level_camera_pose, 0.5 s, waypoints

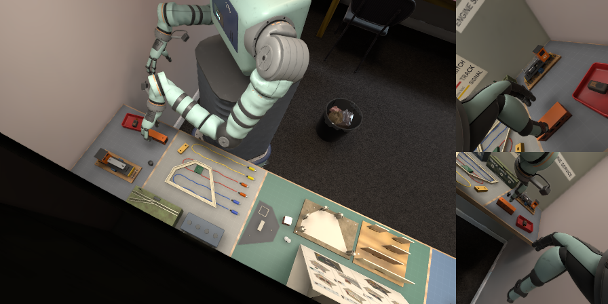R -230 809 728, 0 100 0, -65 0 -76, 81, tips 13 -10 103, 18 89 104, 3 90 105. L -243 858 452, 0 100 1, 44 0 90, 45, tips 12 -10 105, 18 -69 105, 3 -68 105. Base. Camera 932, 5 92 40, 100 -6 0
R442702432500600500435500424081t500500500i500500500m500500500 L439714363500600501544500590045t500500500i500500500m500500500 B500500500

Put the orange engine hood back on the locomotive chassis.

L441720364500600500543500590046m500501500
